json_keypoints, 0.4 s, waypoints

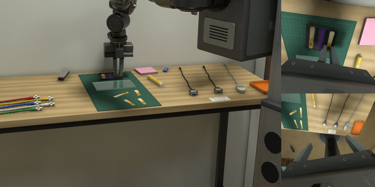R 315 -35 306, 0 0 -100, 0 -100 0, 110. L 648 112 23, 6 -3 -100, -44 -90 0, 11. Base. Camera -847 1077 555, 77 -55 -33, -58 -81 1
{"right": {"points": [314.9, -35.1, 426.2, 315.0, 29.9, 306.2, 314.9, -100.1, 306.2]}, "left": {"points": [640.2, 115.3, 142.5, 640.8, 97.6, 22.8, 654.6, 125.4, 22.8]}, "base": [0.0, 0.0, 0.000]}

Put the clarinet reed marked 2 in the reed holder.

{"right": {"points": [314.8, -34.8, 426.2, 314.9, 30.2, 306.2, 314.8, -99.8, 306.2]}, "left": {"points": [640.6, 116.2, 137.2, 640.9, 99.5, 17.4, 653.9, 125.8, 17.4]}, "base": [0.2, 0.0, 0.000]}
